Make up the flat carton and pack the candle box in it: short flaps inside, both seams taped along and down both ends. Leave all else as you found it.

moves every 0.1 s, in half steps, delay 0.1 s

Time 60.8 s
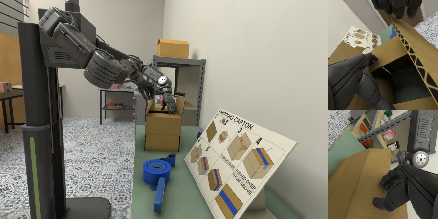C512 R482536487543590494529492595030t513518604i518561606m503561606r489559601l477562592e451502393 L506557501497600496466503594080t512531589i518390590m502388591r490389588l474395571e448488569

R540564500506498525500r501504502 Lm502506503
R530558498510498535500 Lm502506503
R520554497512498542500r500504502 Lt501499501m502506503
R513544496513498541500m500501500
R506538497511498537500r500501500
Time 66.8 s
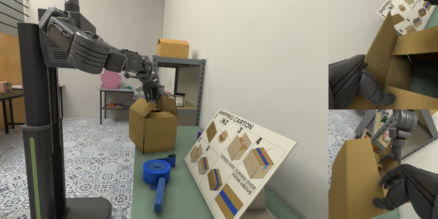C512 R483535472512599504529493595030t512518605i518561606m503561605r489562603l477562592e447491379 L499551513497600492406501535050t512492604i517429605m504430605r490429602l477427591e439482583

L499478507503488500500
L499470513506474500500m500505500r500505500l500506500e501490501
L496466516507460499500m500505500r500505500l500506500e503490500
L494470520510450499500m500505500r500505500l500506500
L494480520511448497500i500499500m500505500r500505500l500506500
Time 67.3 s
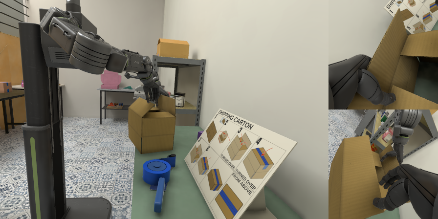C512 R484535472512599503529493595030t512518605i518561606m503561605r489562603l477562592e447491378 L499547515498600494402499521046t512491604i517430605m504436605r490435602l477436592e439481584

L496488518510452499500m500505500r500505500l500506500
R500500500 L497494514508460497500m500505500r500505500l500505500
L499496510506474500500m500505500r500505500l500505500
Lm500505500r500505500l500505500
Lm500505500r500505500l500505500
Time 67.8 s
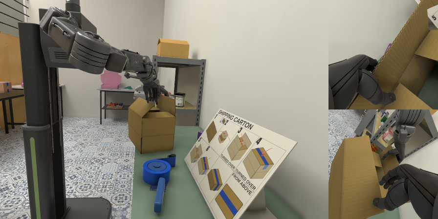C512 R484535472512599504529493595030t512518605i518561606m503561605r489562603l477562592e447491378 L499545518500600500400500493042t512491604i517429605m504444605r490443602l477444592e441482582

L496498501501498499500m500505500r500505500l500505500
Lm500505500r500505500l500505500
L499500501m500505500r500505500l500505500
L506500500500502500500m500505500r500505500l500505500
L513500499500506500500m500505500r500505500l500505500
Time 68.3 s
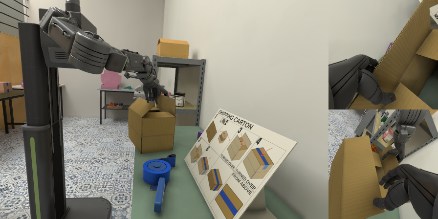C512 R483535472512599504529493595030t512518605i518561606m503561605r489562603l477562592e447491378 L499545518500600500400500491038t512491604i517429605m504451605r490450602l476452592e441482581

L525498497500512500500m500505500r500505500
L538498496500518500500m500505500r500505500
L549498496500522500500t501490500i500504500m500501499r500493500l501490500
L558498495500526500500t501487499i500506500m500500499r500492500l501490500e520486480
L562498494499528499500t501488499m500500499r500493500l501493500e521484479
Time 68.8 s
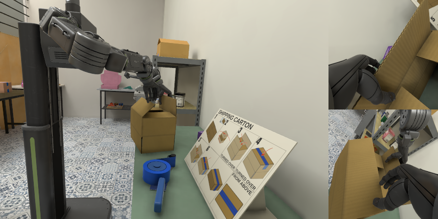C512 R483535472512599503529493595030t512518605i518561606m503561605r489562603l477562592e447491378 L506545517500600500400500501031t513487604i517430605m504457605r490453602l476451592e442481580

L564498493499528499500t500491499i500505500m500503500r499500500l501500500
L559498491499526499500t500492499i500505499m500504499r500503500l500503500
L554498491499524499500t500492499i500506499m500504499r500504500l500503500
L542498494499518499500t500492498i500506499r500504500l499504500
L528498497500514497500t501492499i500505500m500502500r500503500l500503500
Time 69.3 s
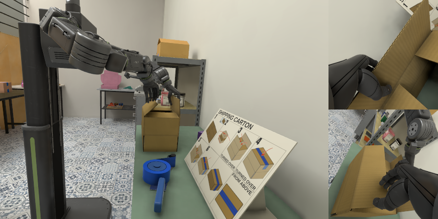C512 R484535472512599503529493595030t512518605i518561606m503561605r489562603l477562592e447491378 L518545516499600500402499520011t513474603i517439605m504460604r489451602l477450592e447479575

L516498499t501492498i500505499m500505499r500503500l500503500
Lt501492498i500505499m500507498l500503500
L500498500500500500500t500491497i500505499r500503500l500503500
Lt500489496i500505499m502507497r500503500l500503500
Lt500488496r500503500l500503500
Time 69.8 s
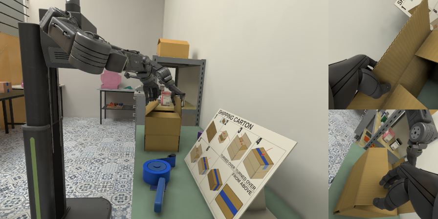C512 R483535472512599504529493595030t512518605i518561606m503561605r489562603l477562592e447491378 L521545515500600500403500524004t513471603i517447603m502462605r489455603l477454592e448478573

Li500503500
R493510521500492503500 Lt500494498i500500501m500504498l500501500
R485528558499482507500 Lt500501500i500498500m498501499r500498500l500498500
R481546582497474511500e546528573 Lt500502500i500497500m498500499r500497500l500497500
R481556585497474511500 Lt500502500i500496500m500499499r500496500l500496500
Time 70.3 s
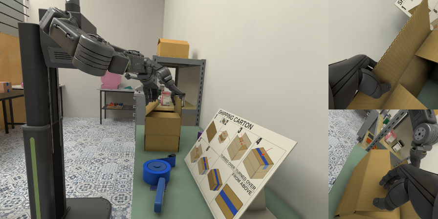C512 R482537477509599504524494597030t512518605i518561606m503561605r489562603l477562592e448492381 L521545515500600500403500524004t514471603i517449603m502461606r489457602l477456592e448478573

R485558564497480508500 L497494500499502499500t500502500m500498500r500496500l500496500
R489558537499488504500 L492484497496504496500t500503500i500496500m500497500r500496500l500496500
R493558516 L489474492491508492500t499510501i500490501m499487500r500490500l500489500
R496558504r500501500 L486470489490510490500t499516501i500483502m499477501r499481501l500484501
R497550500 L487468487489510492500t499518501i500481502m500473500r499479500l500482501
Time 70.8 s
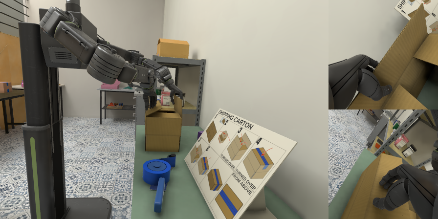C512 R480549487504600503514496599030t512518605i518561606m503561605r489560602l477562592e453498392 L521543515503600497404503526018t513478603i517440604m502453605r489448602l476447592e447478574

Rr500502500 L487470490489510492500t500512501i500487501m500485500l500486500
R497522497499500501500r500502500 L489470489489510492500i500495499m502490499r501492499l501491499
R500522497m500501502r500501500 L490470490487510490500i500501500l501494499
R500522497 L491474492i500503500
Rt502500501r500499500 L494484494494504494500i500504500
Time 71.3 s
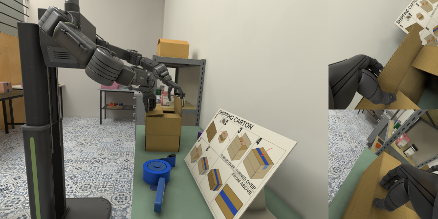C512 R480551487505600503513496599030t511518604i518561606m503560604r489562602l477562592e453500393 L518537512509599489406512532052t513492605i517426605m503430605r489429602l477428592e445477579

L497492497497502497500
hold
Rt503500500
Rm501502502
Ri500499499
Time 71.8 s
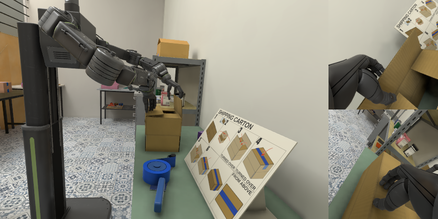C512 R480551487505600503513497599030t511518604i518561606m503560604r489561602l477562592e453500393 L518535512510599487407514533050t513492605i517429605m503429605r489429602l477427592e443477580

Rt503500501
Rm500503502 L503502500
Rt502500501m500502502 L504502501
Rt501505499i500498500m500500501
Rt501510499i500496500m500498500 L504502501
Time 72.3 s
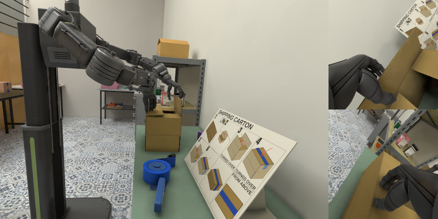C512 R480551487505600503513497599029t512518604i518560605m504560605r489561602l477562592e453500393 L518535512510599487407514533050t513492605i517429605m503429605r489429602l477427592e444477580

hold
hold
Rt502508499m500498500
Rt502505499i500501500m500499500
Rt501503500i500502501 L490500501
Rt501502500i500503500 L476500499501498504500e494494509
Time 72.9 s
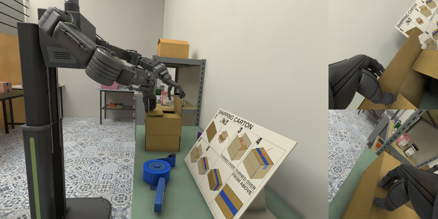C512 R480551487505600503513497599026t511519604i518556605m504560604r489561602l477562592e453499393 L518535512510599487407514533050t513492605i517429605m503429605r489429602l477427592e444477580

Rm500500501 L460504497501498507500e493496510
L452510495503498508500e492498511
Rt502503500 L450516496503498508500e490500513
Rt502507500i500498500m500499501 L452524495504500510500e492506509
Rt502509499i500497500 L455530495503500511500i501504500e494512503
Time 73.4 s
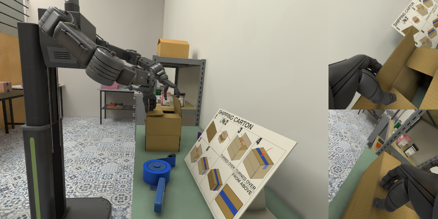C512 R480551487505600503513497599028t511519604i518559605m504559604r489561602l477562592e453500393 L511536511507599489406510532052t513492605i517426605m503429605r489429602l477427592e442477582

Rt502510499i500497500m500499501 L458538495504500513500i501507501e496512501
L460544495504500513500i501508501
Rt502508499 L466548495504500513500i501509501
Rt501506500i500501500 L472550497503502511500i501509501
Rt501504500i500502500m500500501 L476550499i500508500
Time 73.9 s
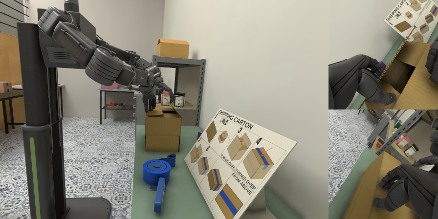C512 R480551487505600503513497599026t512519604i518556605m504560604r489561602l477562592e453500393 L503542510501600491405504532052t513492605i518427605m503429605r489429602l477427592e441479582

Rt501503500i500503500 L482546504
Rt501502500 L486542511
L490540513i500507500
Rt501505500i500499500 L494536511
Rt501507499i500498500m499499500 L497530508m500502501
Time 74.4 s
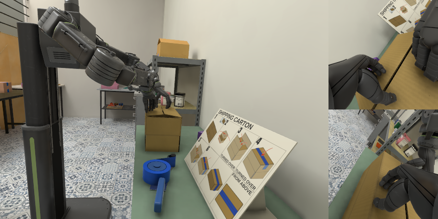C512 R480551487505600503513497599028t512519604i518559605m504559604r489561602l477562592e453500393 L500550510498600491406501533050t513492605i518432605m504428605r489429602l477427592e440483583

Lt499501500i499499500
Rm500499500 Li499495500m499503501
Rt501504500i500499500 Lm499504501
Rt501503500 Li500496500
Rt501502501i500500501m500501500 Lt499502500
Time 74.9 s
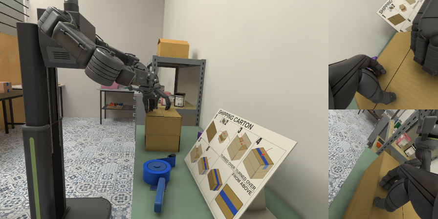C512 R480552486504600502513497599025t512520603i518558605m503559605r489561602l477562592e453500393 L499551511498600492406501533049t513491605i517431606m504427605r489429602l477427592e439484582

R500510500i500501500 Lm499505502
R503476492t501499501i500503500m500503500r500502500l500502500 Lt498502500
R507444479501504501500t501495501i500507500m500505500r500504500l500505500
R517430457501520501500t501491501i500508501m500507501r500506500l500506500 Lt498501499
R525438435501538501500
R538462416501558501500t500495500i500503500m500503500 Lm498503501
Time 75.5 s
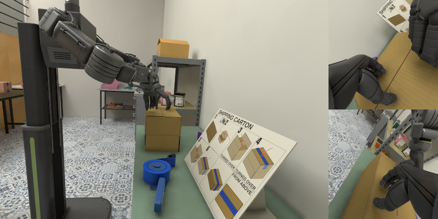C512 R481546484504600503516497599034t513517604i518564605m504564605r489564602l477567592e453497390 L500551511499600491406502533051t514493605i517430606m504430605r489429602l477427592e439484583

R546484405500570503500 L496518507501498504500t497500500
R550496398500578503500 Lt497500500
R553502395500580503500
R555502394500580503500e457484452 Lt497499501
R553504392499580501500 Lm498503502
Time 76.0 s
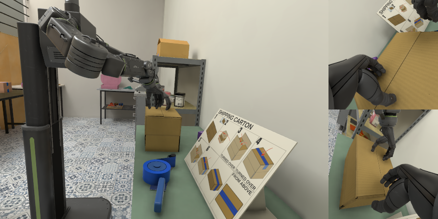C512 R490541465503600502558497581042t513512604i518566605m503567605r489567602l477568592e444493377 L500551510499600492406502533051t513493604i517430606m504429605r489429602l477427592e439484582

R552506391499578501500
R548510387499574501500 Lt498499500
R538522380499564501500
R529534371499554501500 Lt500497500i500502500m500502501
R521546363499546501500 Lt500492500i500504500m500503500
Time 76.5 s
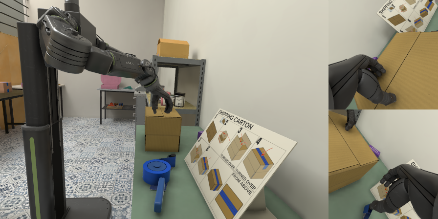C512 R499543442502600501591498542042t513512604i518567605m503567605r489567602l477568592e436491370 L500551510499600492406502533050t512493605i517430606m503429605r489429602l477427592e439484582

R513552359499540501500 Lt501489499i500505499
R511554356499536501500 Lt500490499
R511556356499534501500 Lt500493499i500501500m499503500
R511556353499534501500 Lt500496500i500498501
R511558356499534501500 L499516507t500499500i500497501m499503501
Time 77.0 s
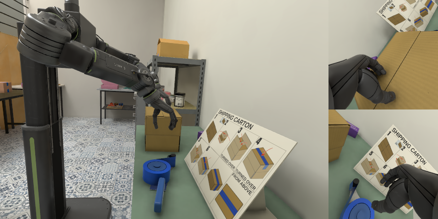C512 R503553414501600501599499514042t513512604i518567605m503567605r489567602l477568592e426486362 L499551511498600492406501533045t513488604i517435605m504427604r489429602l477427592e439484582

R509564366499532501500 Lt500500501
R507576385500528500500e494508500 Lt500501500i500498500
R505600421499520499500 Lm499502501
R501614456
R499590484 Lt500501500i500499500
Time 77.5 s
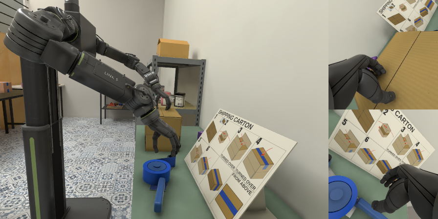C512 R505567388500600501600500494042t513512604i518567605m503567605r489567602l477568592e422486361 L500551511498600492406501533046t513489604i517431606m504428604r489429602l477427592e439484582

hold
Lt500501500
R500504503
R500500503
hold
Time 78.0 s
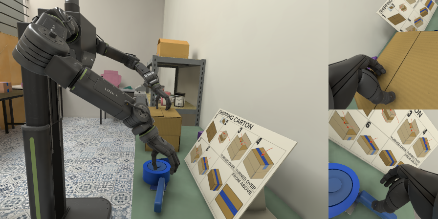C512 R505579385500600500600500492042t513512604i518567605m503567605r489567602l477568592e424492364 L500552511498600492406501533047t513489604i517431606m504428604r489429602l477427592e439484583

R499516504
R497544506 Lt500502500
R496568504 Lt500502501
R494580506
R496576504
